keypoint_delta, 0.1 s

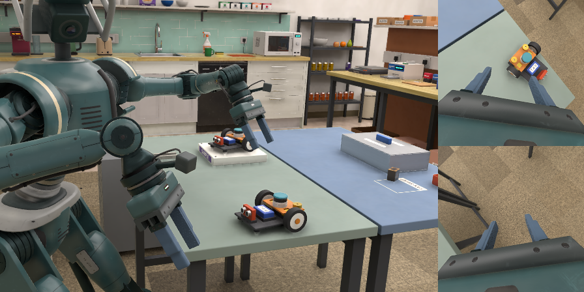R -43 359 663, 49 86 -9, -19 1 -98, 58. L 133 336 1269, 45 85 -28, -54 0 -84, 80. Base. Camera 535, 1 27 96, 100 -3 0

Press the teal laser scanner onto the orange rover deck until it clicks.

R500500500 L497494510499500501499500501 B500500500
